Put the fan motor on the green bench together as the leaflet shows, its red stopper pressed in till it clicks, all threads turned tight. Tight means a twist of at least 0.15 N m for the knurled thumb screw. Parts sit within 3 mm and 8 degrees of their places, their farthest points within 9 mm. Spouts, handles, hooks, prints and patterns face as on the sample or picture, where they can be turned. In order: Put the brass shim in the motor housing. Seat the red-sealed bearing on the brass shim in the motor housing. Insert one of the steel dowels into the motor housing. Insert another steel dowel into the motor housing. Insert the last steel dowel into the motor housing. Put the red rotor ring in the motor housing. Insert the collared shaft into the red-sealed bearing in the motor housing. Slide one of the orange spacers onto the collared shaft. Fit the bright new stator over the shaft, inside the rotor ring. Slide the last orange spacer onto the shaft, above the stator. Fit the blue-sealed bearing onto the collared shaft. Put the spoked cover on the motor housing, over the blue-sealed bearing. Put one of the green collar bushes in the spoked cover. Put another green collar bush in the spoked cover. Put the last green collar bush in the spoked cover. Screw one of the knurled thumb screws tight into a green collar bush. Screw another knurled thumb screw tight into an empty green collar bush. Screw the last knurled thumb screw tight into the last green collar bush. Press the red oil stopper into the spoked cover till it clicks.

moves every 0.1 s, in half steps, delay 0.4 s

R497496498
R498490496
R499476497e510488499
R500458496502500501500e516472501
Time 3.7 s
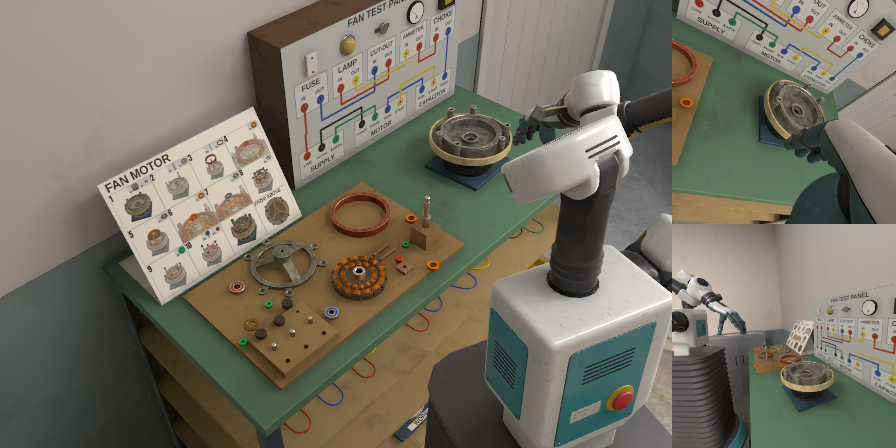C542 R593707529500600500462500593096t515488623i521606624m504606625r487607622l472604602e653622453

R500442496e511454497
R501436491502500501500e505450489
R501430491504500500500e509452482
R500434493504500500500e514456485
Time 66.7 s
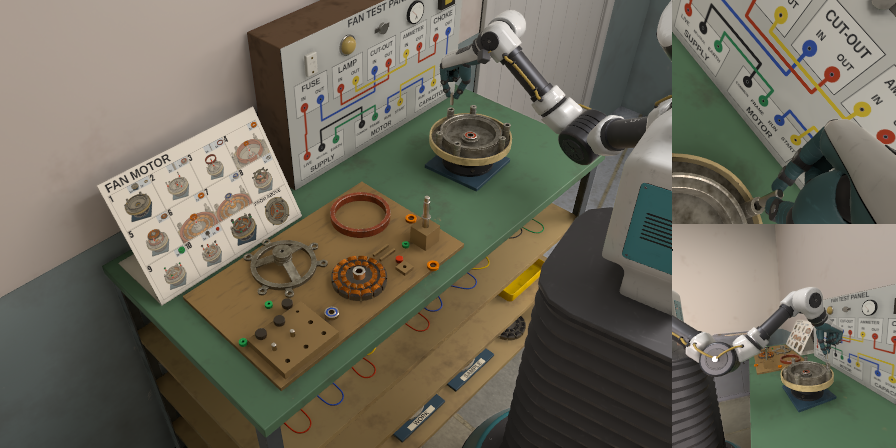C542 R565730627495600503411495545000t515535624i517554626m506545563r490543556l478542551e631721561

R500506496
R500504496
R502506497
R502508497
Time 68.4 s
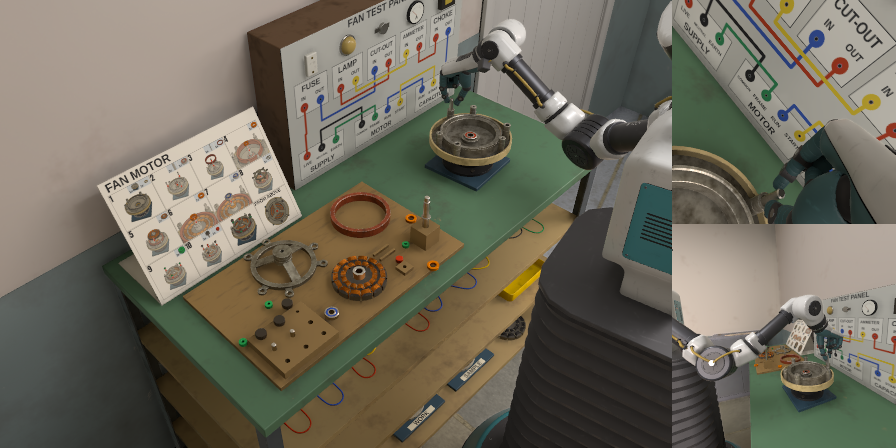C542 R565734628495600504411493545006t515531624i516558626m506545563r490543556l478542551e633723560

R502476497i500499500m500500502r500500502l500500502
R508470495499500497500m500500502r500500502
R513474490496500495500m500500502r500500502l501500501
R519482488494500491500m500500502l501500501
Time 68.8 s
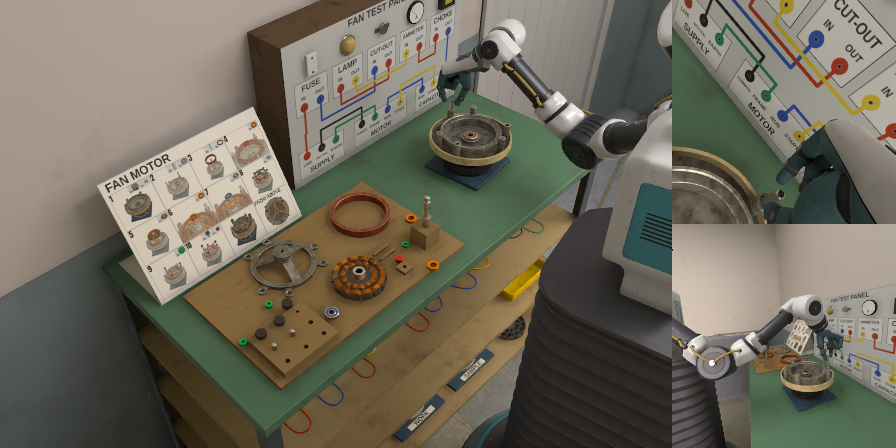C542 R565734628495600504411493545008t515530624i515564626m506543571r490541563l478540556e633723560

R519492488494500491500r500499501
Rl500499501
R506498494
hold
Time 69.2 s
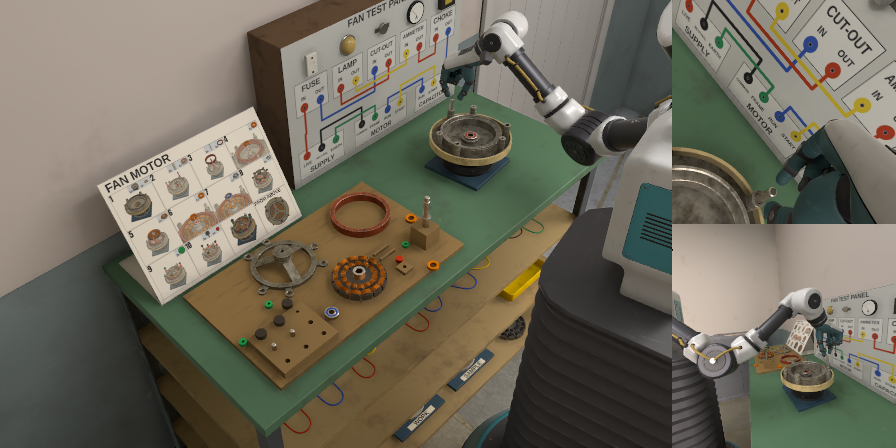C542 R567730627497600503411496545008t515531624i515563626m506543573r490541565l478540558e633721561

hold
R499496497
hold
R498496499
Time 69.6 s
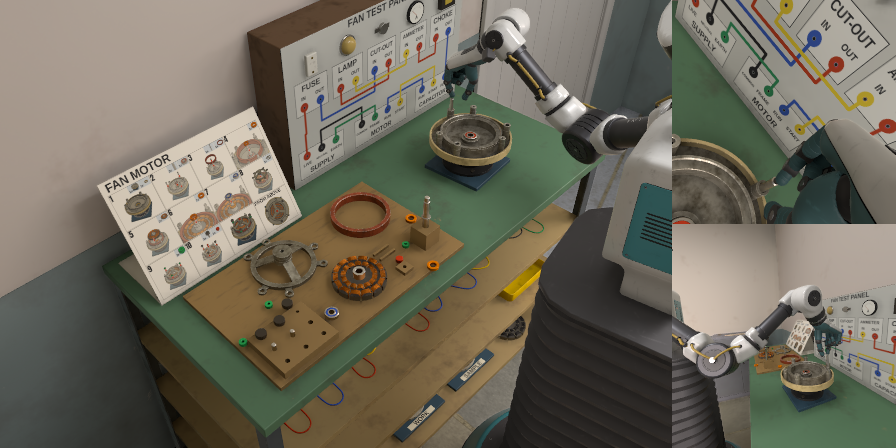C542 R570730626500600500411500545008t515531624i515563626m506543574r490540566l478539559e634721562

R500500500
R501506498
R502512497
R502514497
R502522497498500499500
R502528497
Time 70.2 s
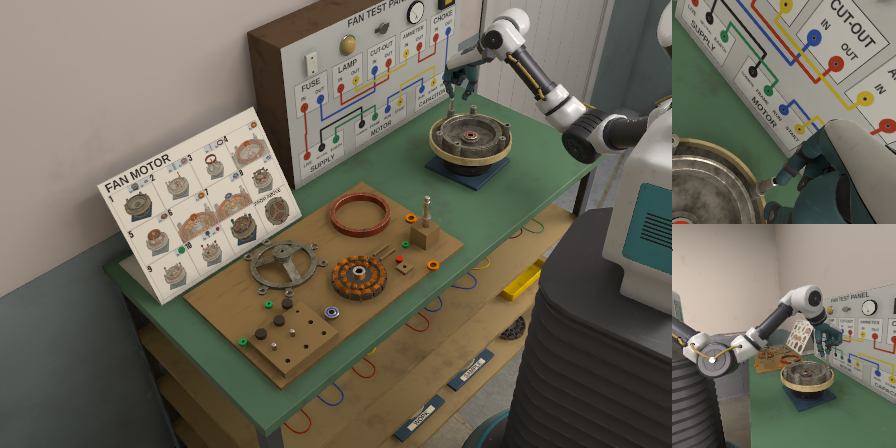C542 R569730626500600500411500545008t515531624i515563626m506543574r490540566l478539559e633721562

R502528497
R504534498i499505501
R506538499i499507502
R506542499i498509503
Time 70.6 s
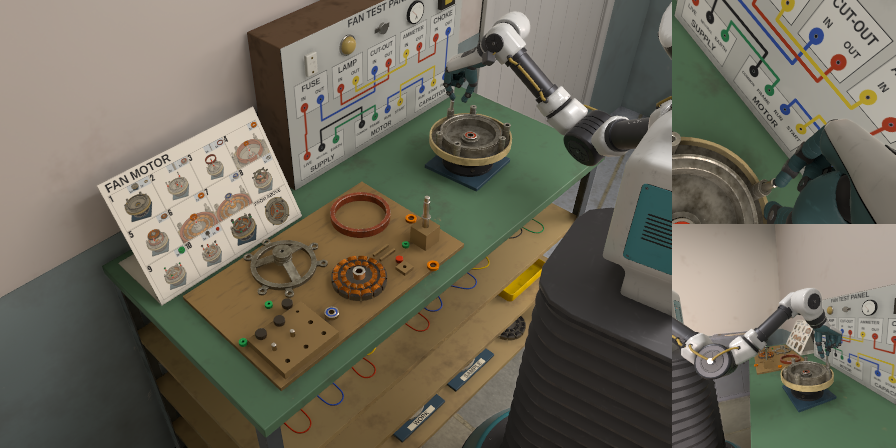C542 R569731626499600501411498545006t515531624i516560625m506543574r490540566l478539559e634721561

R504540498i498514504
Ri496520506
Ri496524506
Ri496526506
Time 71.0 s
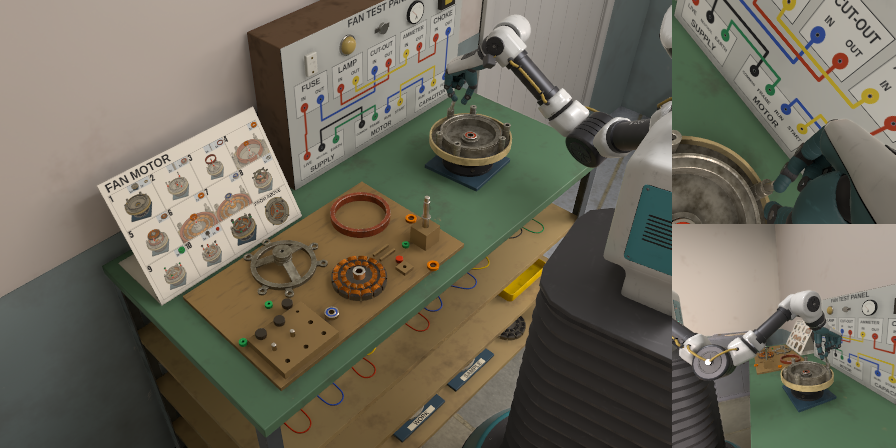C542 R570733626498600501411498545002t515531624i517552621m506543574r490540566l478539559e635722561

Ri495529506
Ri495531506
R494516501i496524503
hold
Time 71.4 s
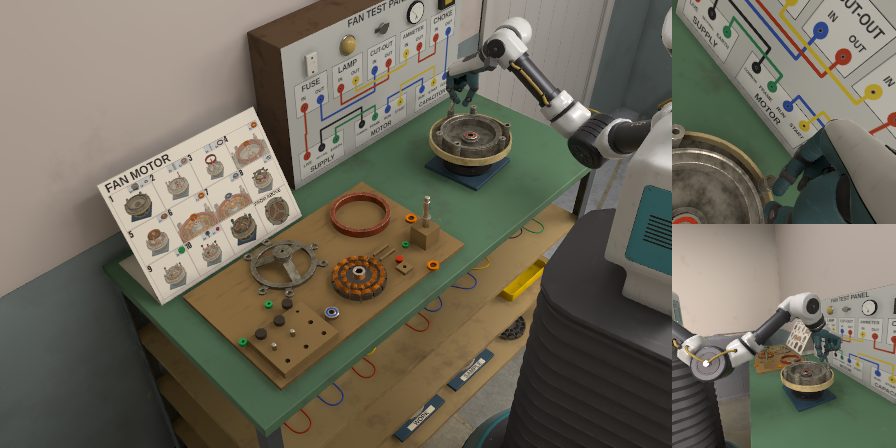C542 R570734626498600501411498545001t515531624i517550621m506543574r490540566l478539559e636723561

Ri498512500
Ri499506500
Ri499503500
Ri500501500
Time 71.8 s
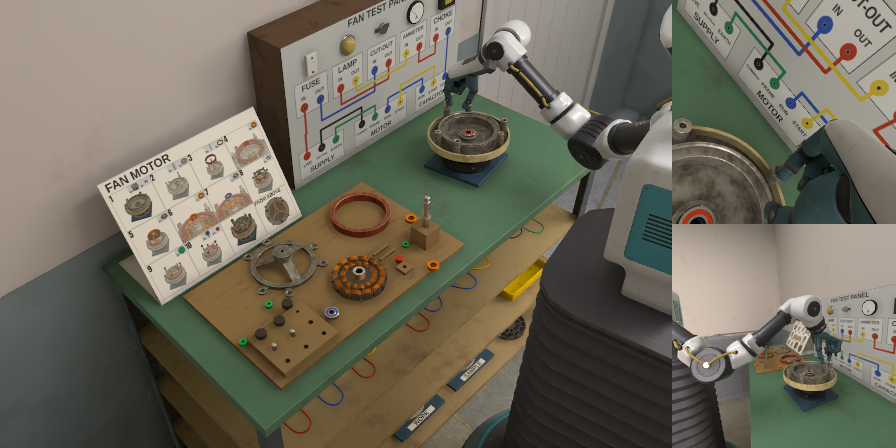C542 R570736626498600501411498545012t515531624i514572627m506543574r490540566l478539559e636723560

Ri500498499
R499496497i500496499
R499486497i500495499
R502476497500500500500i501494499
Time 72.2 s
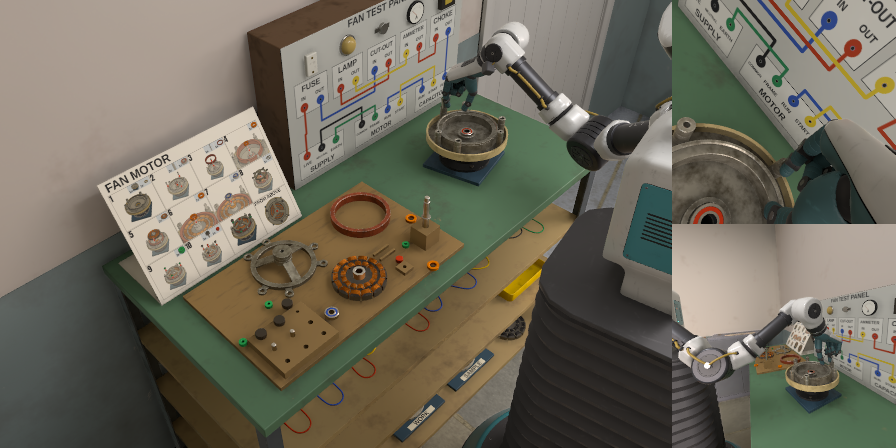C542 R570738626499600500411499545013t515531624i513575628m506543574r490540566l478539559e636724560

R502466497i501493499
R500462500t500498500i501496499
R493462507
R490470517
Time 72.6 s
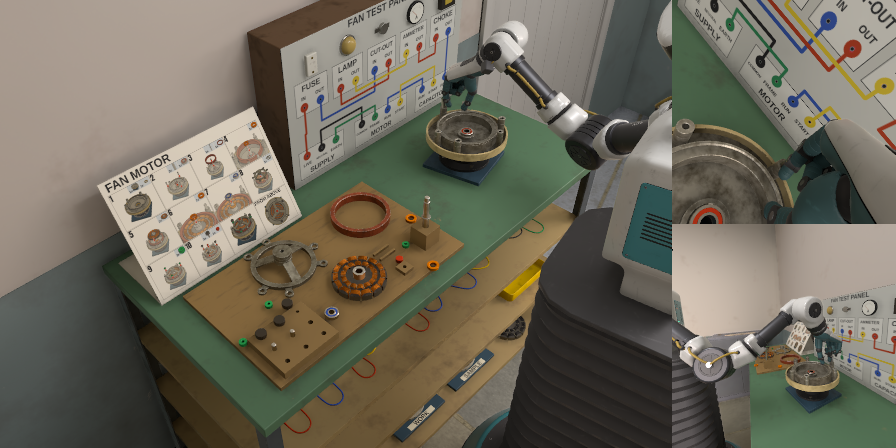C542 R570737626500600500411500545011t515531624i514570626m506543574r490540566l478539559e635724560

R487478520
R490484517
R493490507
hold
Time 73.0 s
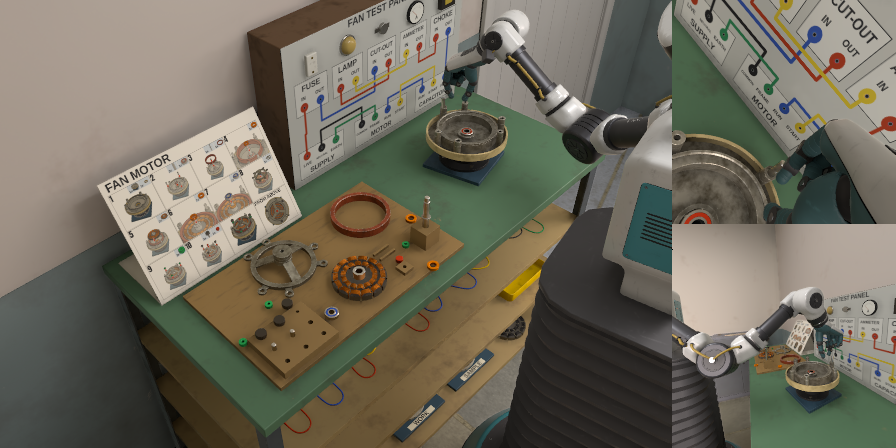C542 R569731627500600500411500545009t515529624i515564625m506543574r490540566l478539559e634721562

hold
hold
hold
R494502494
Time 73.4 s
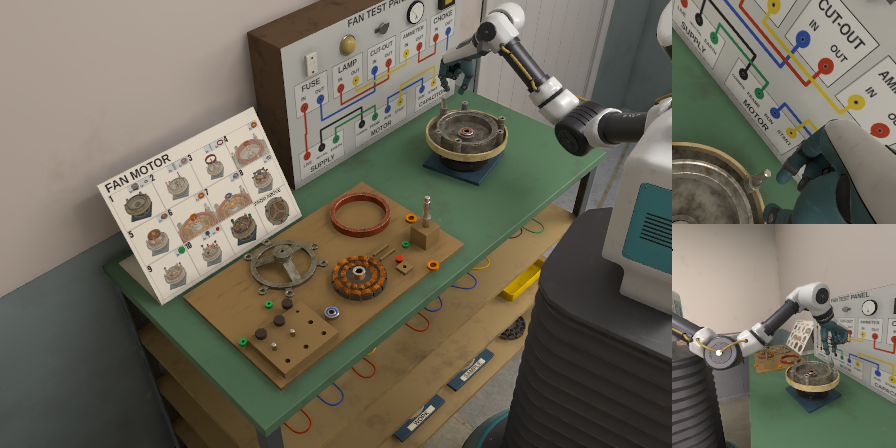C542 R567728631500600500411500545010t515529624i515565625m506543574r490540566l478539559e629716563

R490508494501500498500
R488514493
R491512495
R497512493
R501508494
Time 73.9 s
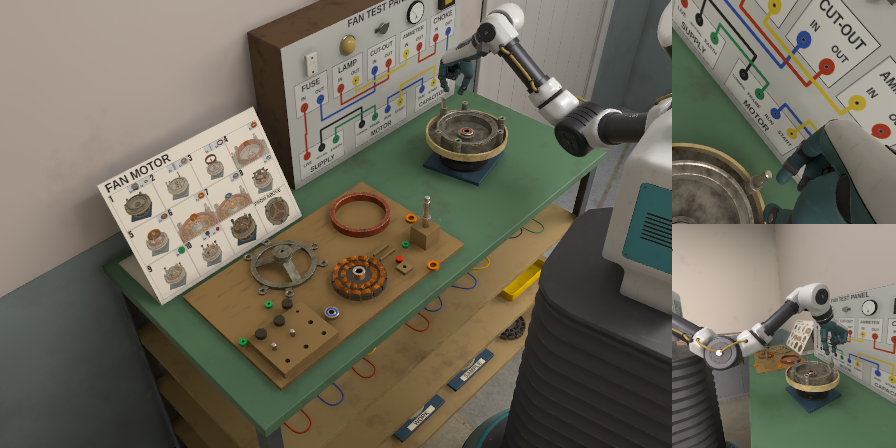C542 R567728631500600500411500545010t515529624i515565625m506543574r490540566l478539559e629717563

R504504493
R507506493
hold
Ri500498500
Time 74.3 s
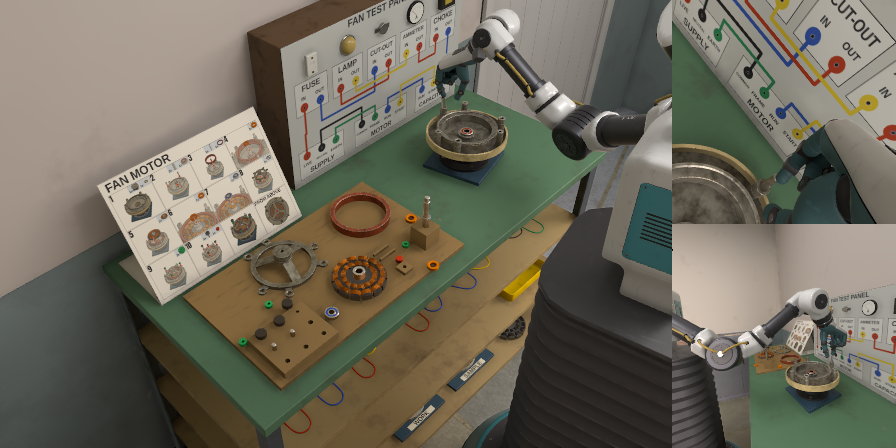C542 R565732630500600500411500545010t515529624i515565625m506543574r490540566l478539559e628718562

hold
R503506495i500497500
hold
Ri500496499
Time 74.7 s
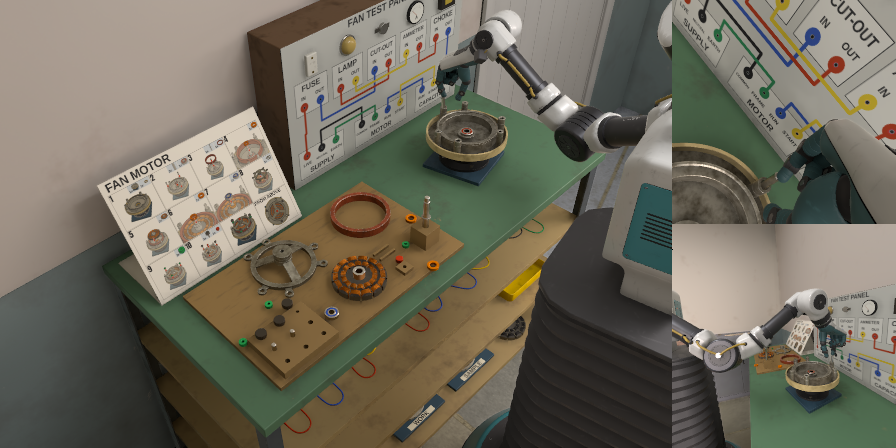C542 R566732630500600501411499545011t515529624i515567626m506543574r490540566l478539559e629719562

hold
R505504496
R506502494
Ri500495499
R504506493
R503510495
R503512495
R503514495i500495499
hold
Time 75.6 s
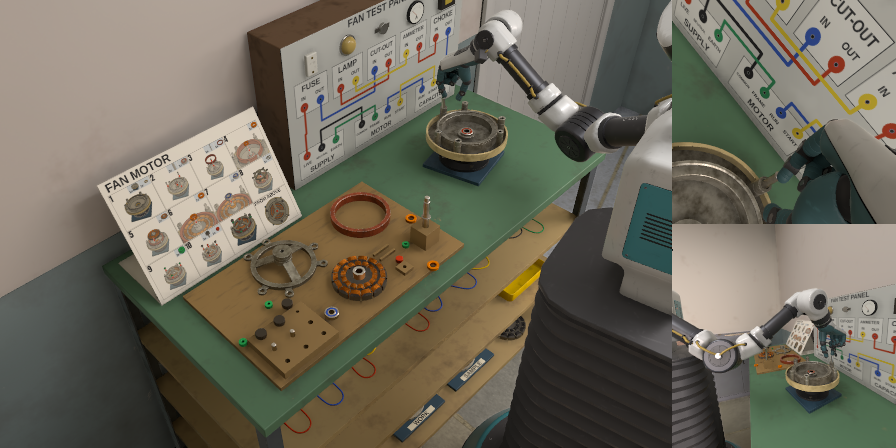C542 R566732629500600501411499545011t515529624i515566625m506543574r490540566l478539559e629719562

Ri500496500
R505512496
hold
Ri500501501
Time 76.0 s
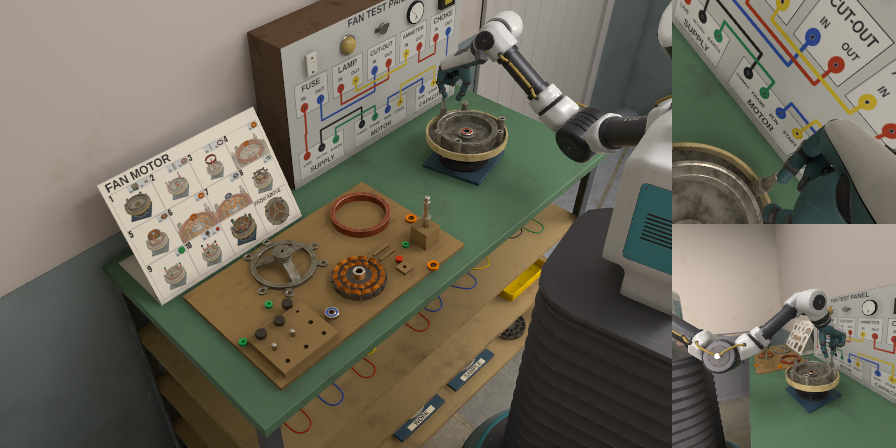C542 R566732629499600501411499545010t515529624i515564625m506543574r490540566l478539559e630719561

R505512496498500499500i499502501
R505512496503500507500i499503501
R508512495508500514500i499504500
R508512495511500521500i499505501
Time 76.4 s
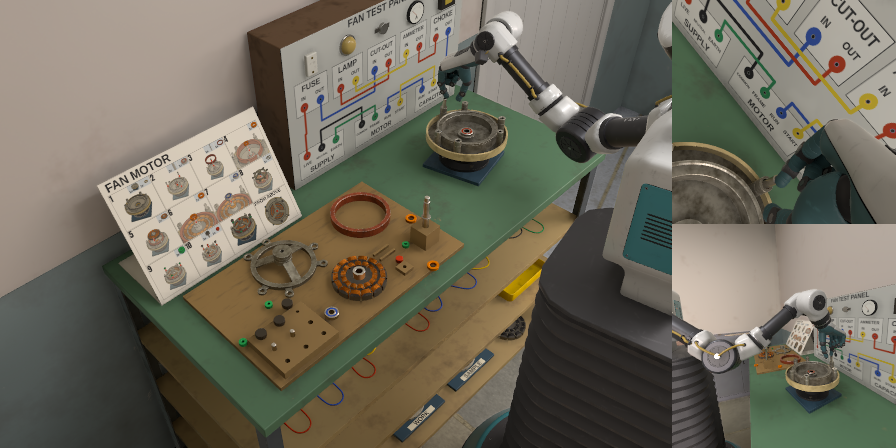C542 R566732629499600501411499545008t515529624i516561625m506543574r490540566l478539559e630719561

R508510495511500521500i499506501
R505508496506500513500i499506501
Ri499507501
R499508497
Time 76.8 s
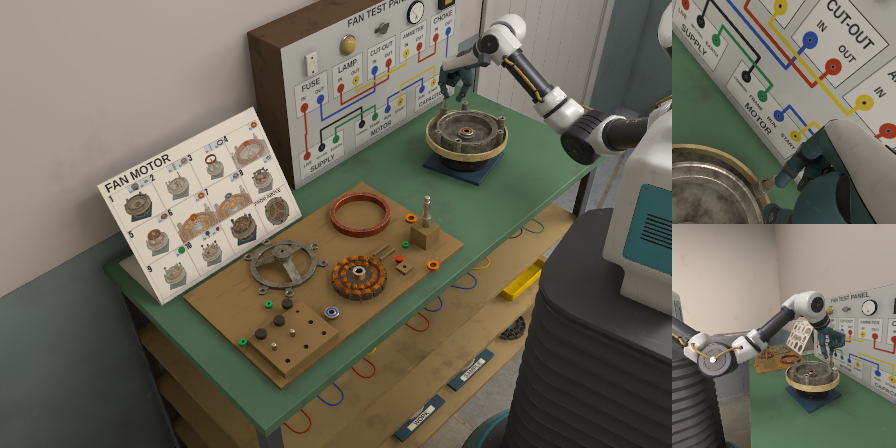C542 R566732629495600503411494545008t515529624i516560625m506543574r490540566l478539559e634722561

R499512497i499506501
R499514497
R501518498i499507502
R501522498
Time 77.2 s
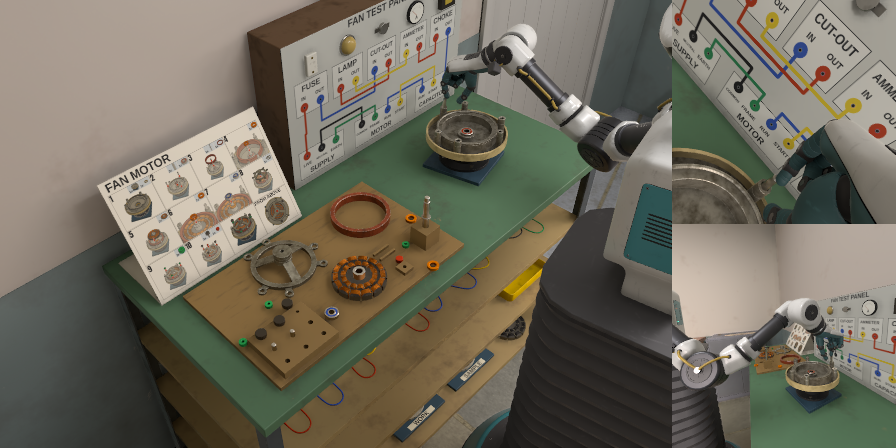C542 R567733629483598509412480544009t515529624i515562625m506543574r490540566l478539559e642725560

R499524497i499507502
hold
hold
R498514499i499501500
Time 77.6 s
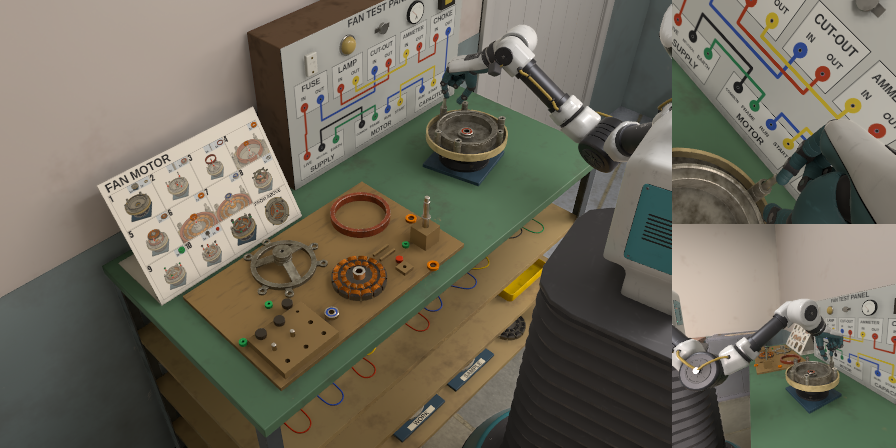C542 R567733629482598509413480544010t515529624i515563625m506543574r490540566l478539559e643725560

R497506501i500501500
R497494501i500499500
R496486502t500505500i500495500
R491480504496500491500i500494500
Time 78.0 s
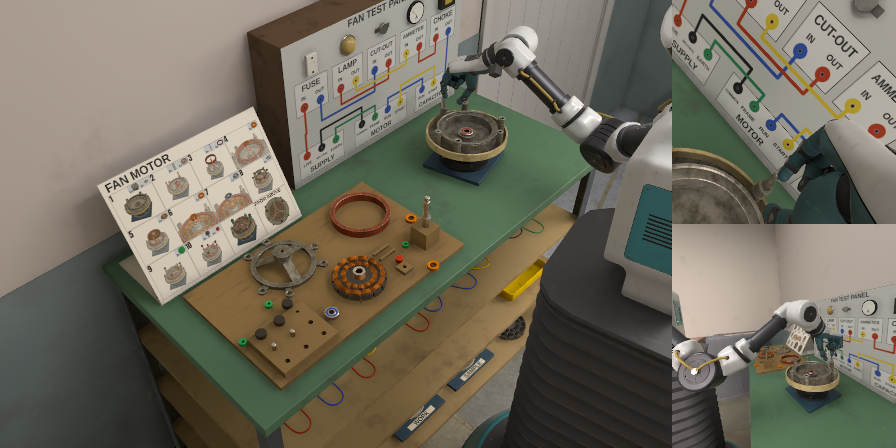C542 R567733629481598510413479544012t515529624i515568626m506543574r490540566l478539559e643726560

R485480505494500487500i501493500
R481482507492500483500t500504500i501493500
R480490509492500483500t500504500i501493500
R482492510492500483500t500504500i501493499
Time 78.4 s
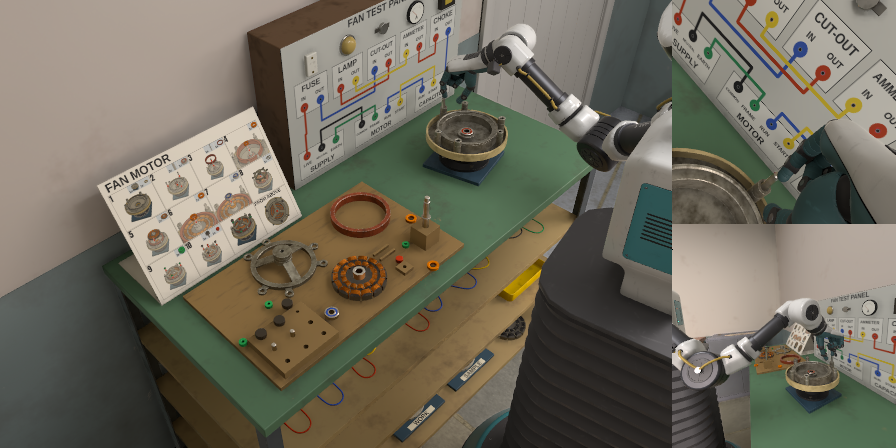C542 R566733629483598508412481544010t515530624i515567626m506543574r490540566l478539559e642725560

R484492507493500484500t500504500i501493499
R492492502t500504500
Rt500504500
hold
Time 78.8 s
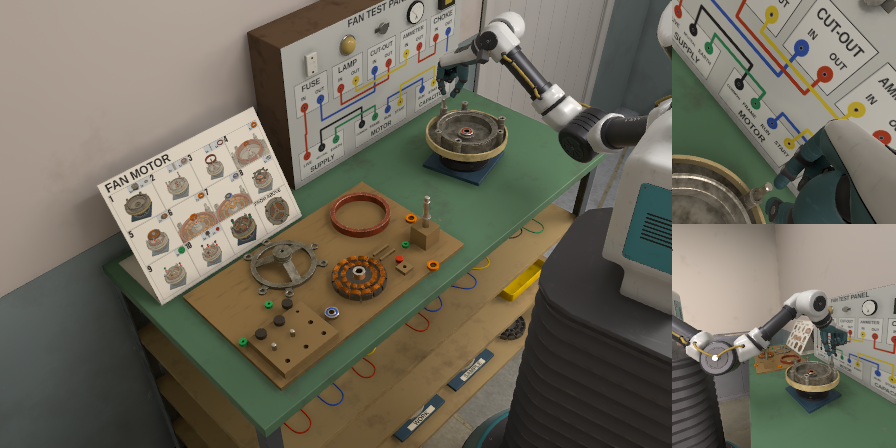C542 R563730631493600503411492545000t515535624i516558626m506543574r490540566l478539559e630719562

R501496498t501506498i501493498m500500499
Rt501514495i502485495m500500497r500500497l501501498
Rt500507498i501492498l501501497
Rt501504499i501495499m500500497r500500497
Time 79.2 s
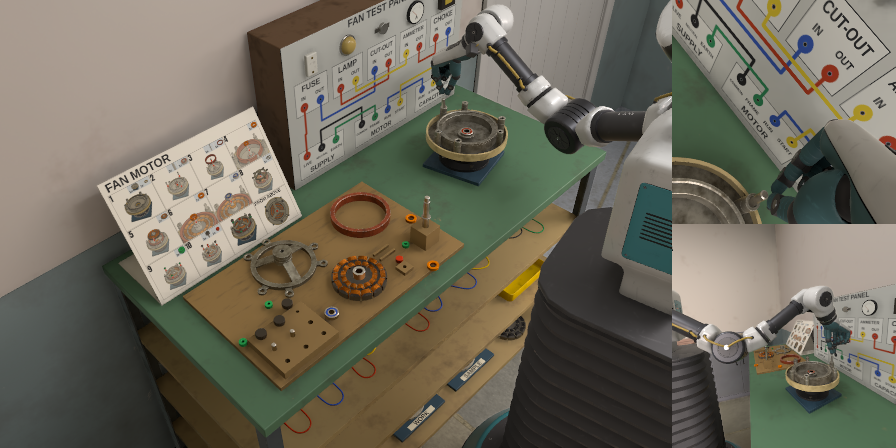C542 R561730632500600500411500545000t515539625i517552626m506543574r490540566l478539559e623714562

R499500494t500504499i500499500m500500497r500500497l500500498
R496506491t501505498i501498499m500500498r500501499l500500499
R496512491t501506498i501496499r500501499
R499514494
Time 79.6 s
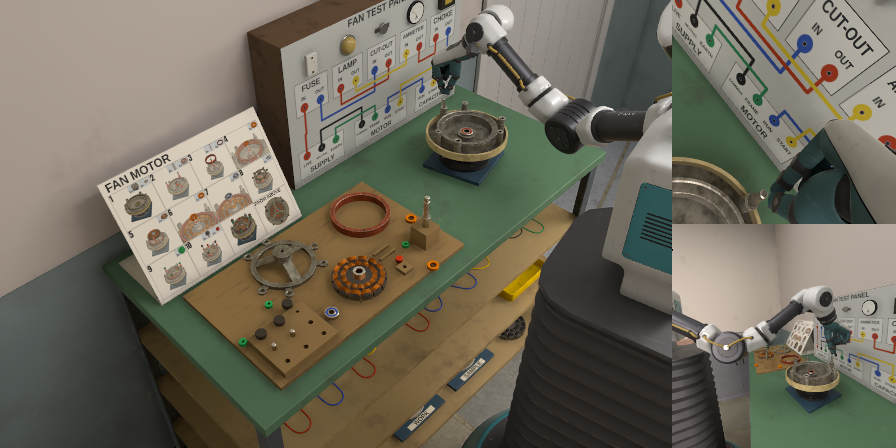C542 R561730633500600500411500545000t515540625i517550625m506543572r490540564l479540557e623714562

R502510497r500501499
R505504496m500501499
R506504494t501513495i502488495
R506506494t502521492i503479491m500500498r500500498l500501498
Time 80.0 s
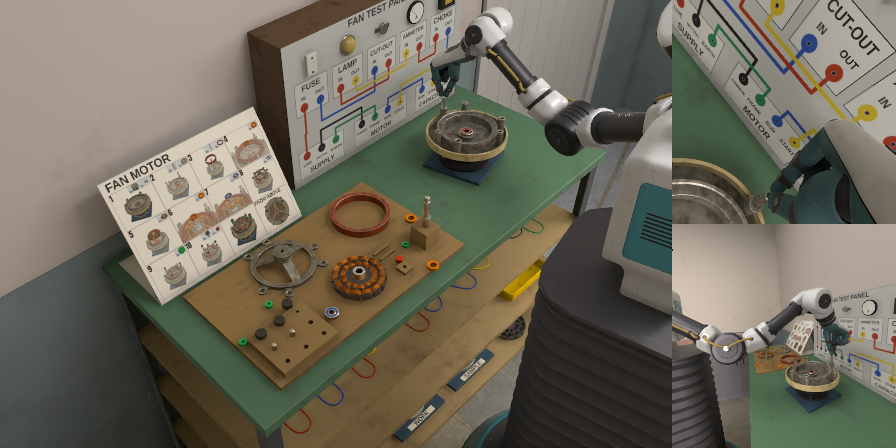C542 R561731632500600500411500545000t515540624i517552626m506543569r490540562l479540556e623715562

R506510494t503523490i504476488m500500497r500500497
R506516494l500501498
R505522496t504522491m500500497r500501498l500501498
R505526496m500501498r500501498l500501498
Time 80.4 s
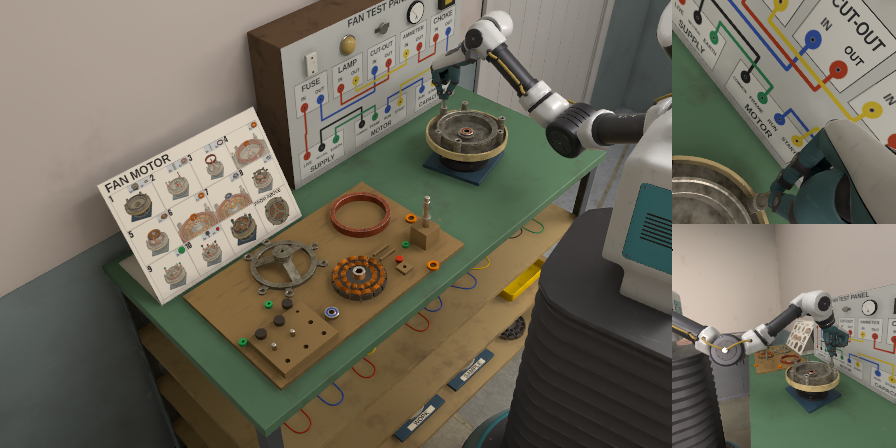C542 R561733632500600501411499545000t515542624i517552626m506544568r490541561l479540556e624716561

R505528496m500501498
Rr499501498
R505528496496500495500
hold
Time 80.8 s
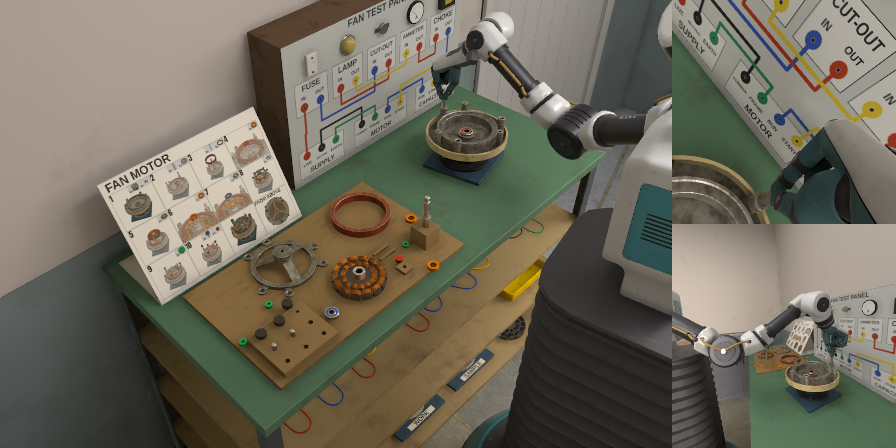C542 R561733631499600501411498545000t513543624i517551626m506544565r490541558l478541553e624717561

hold
R505532496
R508538495l500500499
R508542495
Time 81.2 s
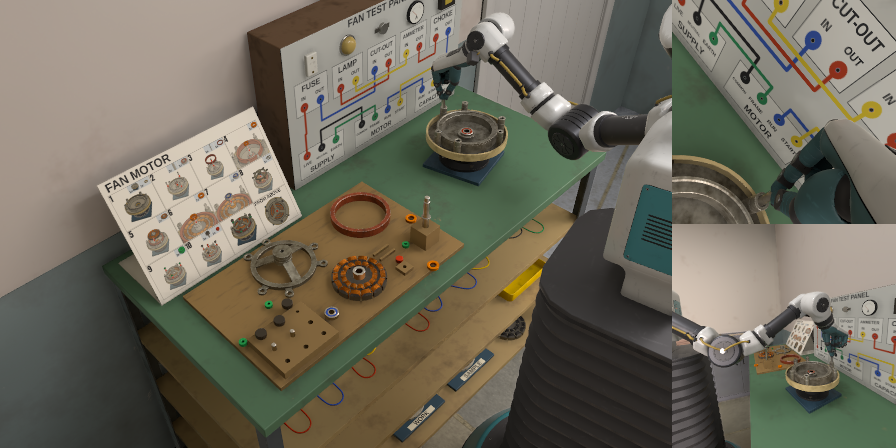C542 R561733631498600502411498545000t513544624i517552626m506545563r490543556l478542551e624717561

R508546495i505476489
hold
Rl501500500
Rt504519492i504479491
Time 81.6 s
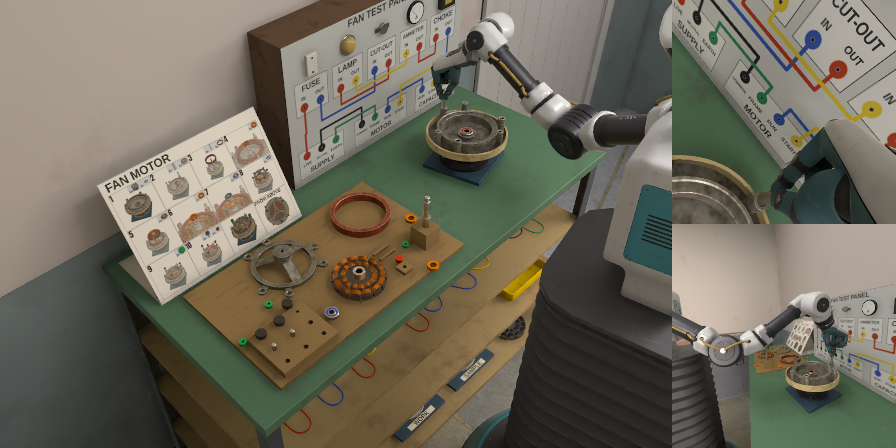C542 R561733631498600502411498545000t513544624i517552626m506545563r489543556l478542551e625717561

Rt504518492i504480491r500500501l501500501
Rt504516494i503483493
R503536495t504515495i503485494m500499501r500500502l501499502
R503530495t504520492i504480491r500500501
R501520494t504519492m500500501
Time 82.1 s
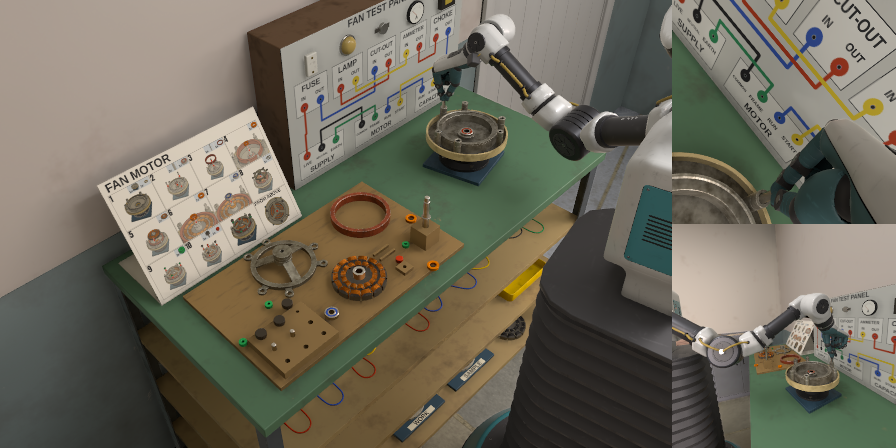C542 R562734631498600502411497545000t513543624i517551625m506545563r489543556l478542551e625717561

R499504494
R499494497t504519492l500500499
R499488497r500500499
R500480496t504517493i503482492r500499500l501500500
R500472496t503507497i501492497m500499504r500500502l500500502
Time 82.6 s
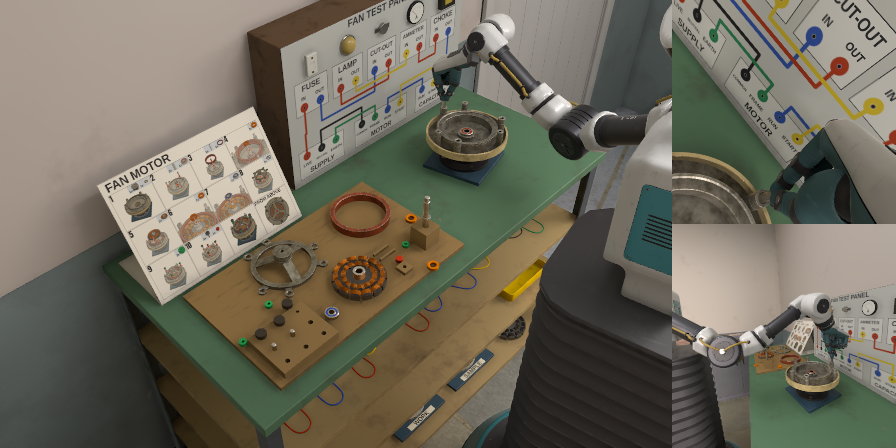C542 R562734631499600501411498545000t513543624i517551626m506544564r490543558l479541553e625717561

R500468496t503493500i499507500m500498508r500498506l500499503
R500470496t502486500i498514500m500499508r500499504l501498506
R500476496m500500506l501499505
Rm500500502r500500502l501499504
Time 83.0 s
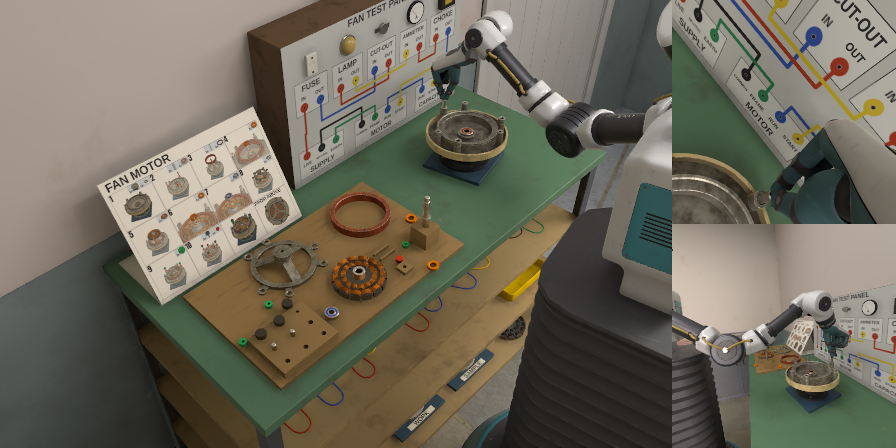C542 R561733632501600500411501545000t513543624i517551625m506545564r490542557l478541552e624716562

Ri499503500m500500501r500500502l500500502
Rr500500502
Rr500500502
hold
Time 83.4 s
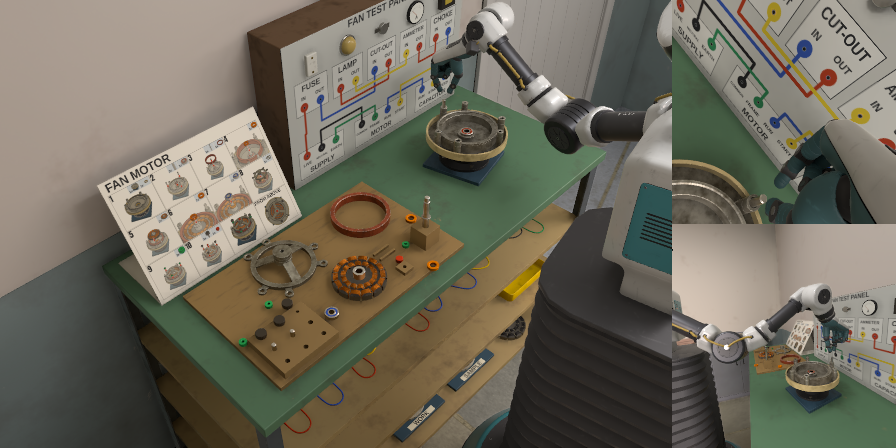C542 R561728631500600500411500545006t515532624i516562625m506543573r490541562l479539558e623714562

B500505506
B500514517
B500524531
B500533542
B500542553
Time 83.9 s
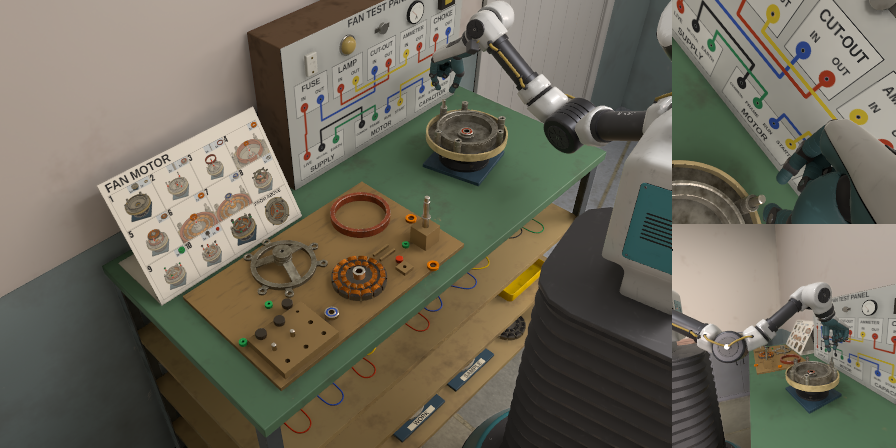C542 R561727631501600500411501545010t515529624i515565625m506543574r490541565l478539560e622714562

B499549561
B499554568
B498557574
B498560578
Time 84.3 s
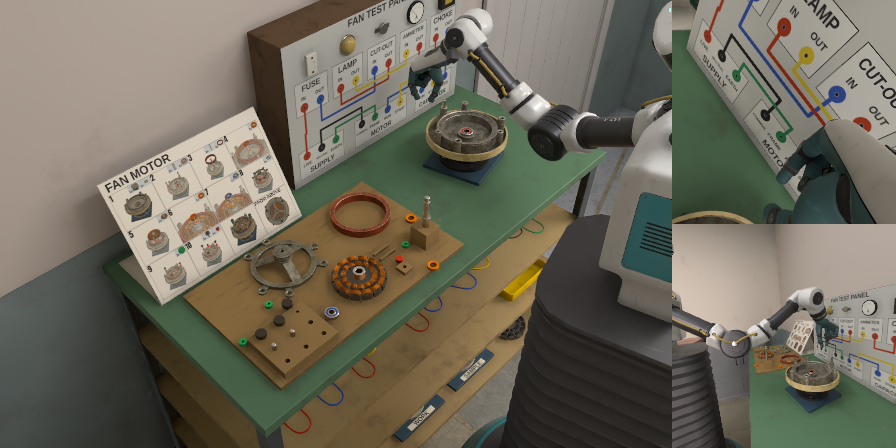C542 R543728618500600500407500538010t515529624i515565625m506543574r490541565l479539560e608714554

B497561579
B498561577
B498558573
B499553568
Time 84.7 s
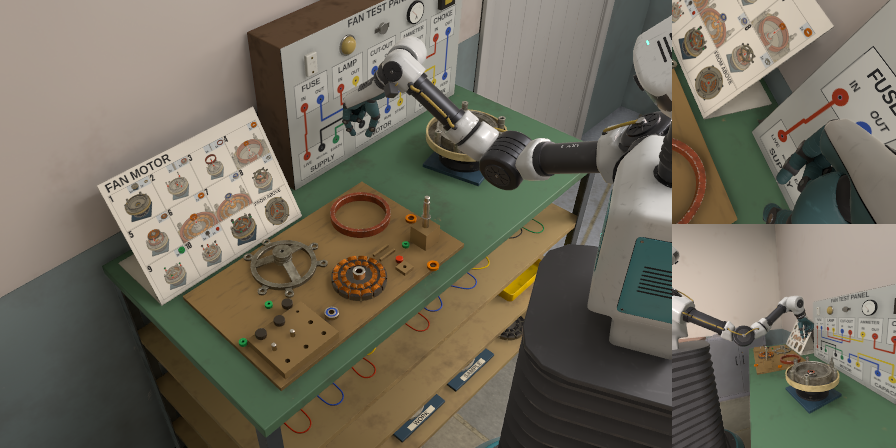C542 R506727584501600500402501521010t515529624i515565625m506543574r490541565l479539560e578714529

B499547561
B499541552
B499533542
B500523531
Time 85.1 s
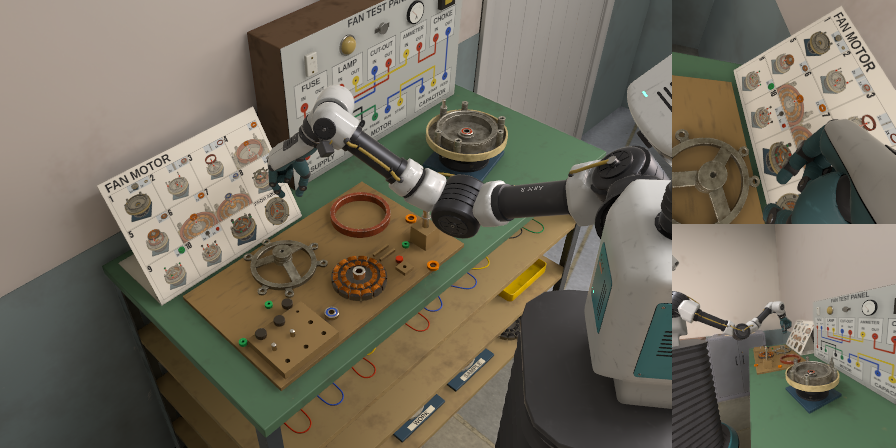C542 R463727523501600500400501496010t515529624i515565625m506543574r490541565l479539560e550714494

B500513517
hold
hold
hold
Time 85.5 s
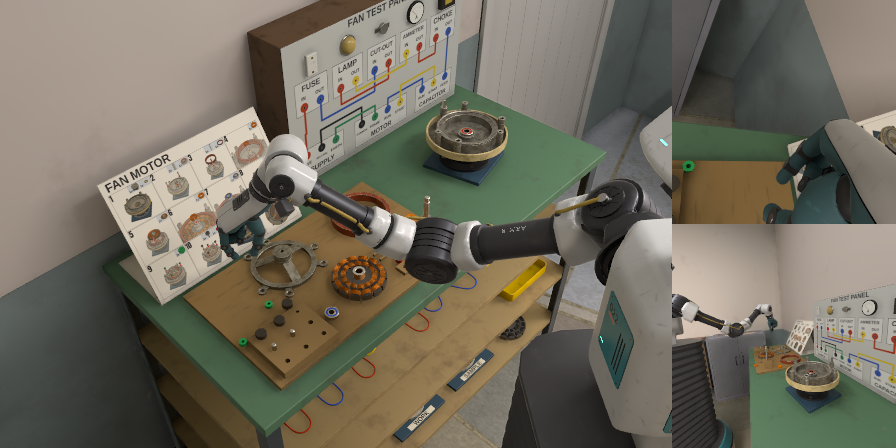C542 R447727485501600500402501481010t515529624i515565625m506543574r490541565l479539560e536714466

hold
hold
R507504488
R517516484
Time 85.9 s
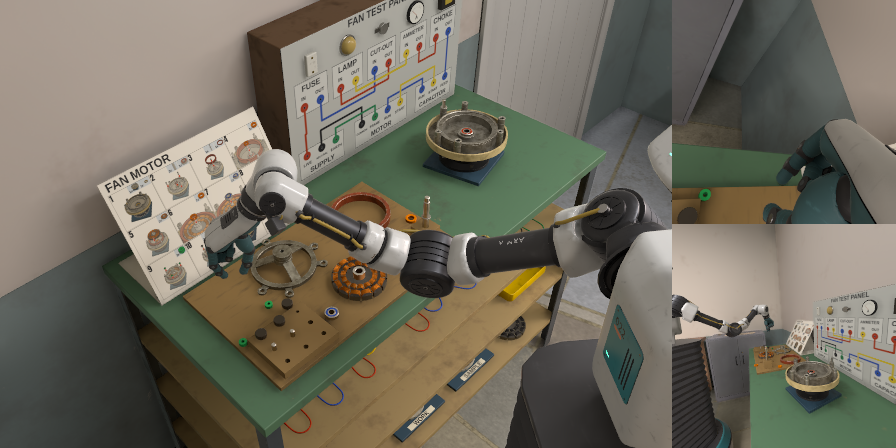C542 R443727473501600500403501477010t515529624i515565625m506543574r490541565l479539560e534713460

R527538475499500502500
R537552462500500504500
R548570449500500504500
R549572443499500506500
